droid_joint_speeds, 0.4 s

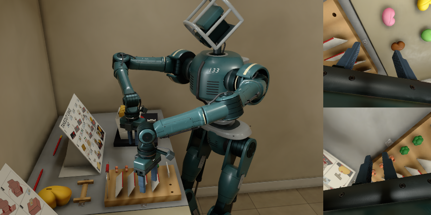R joints 100 34 -115 104 -86 70 42, 440 -137 142, 0 0 -100, -42 91 0, 22. L joints 94 20 -111 57 -76 76 143, 600 166 151, 0 -1 -100, 95 32 0, 68. Torso joints 438. Base. Camera 1170 904 836, -61 -70 -38, -75 66 -2

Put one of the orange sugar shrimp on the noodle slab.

[-0.32, -0.48, 0.06, -0.58, -0.05, -0.09, -1.14, 0.80, 0.00, 0.00, 0.00, 0.00, 0.00, 0.00, 0.00, 0.38, 0.000, 0.000, 0.000, 0.000]
